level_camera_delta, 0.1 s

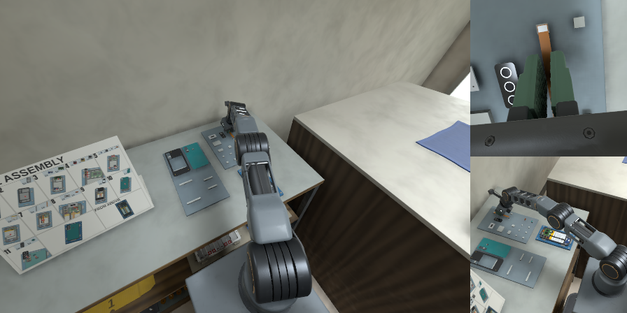R -34 656 815, -21 89 40, 88 0 48, 8. Base. Head -29 47. Camera 691, 0 73 68, 100 0 0

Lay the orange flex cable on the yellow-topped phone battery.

R500499499500500500497 B500500500
